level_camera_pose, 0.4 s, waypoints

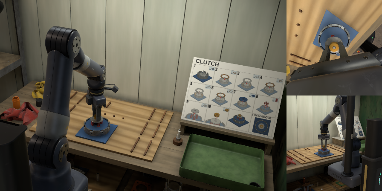R -160 839 1281, 1 100 0, 50 0 -87, 29. Base. Camera 938, 3 49 87, 100 -6 0
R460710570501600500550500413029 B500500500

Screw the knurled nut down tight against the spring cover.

R460710570501600501463501407023
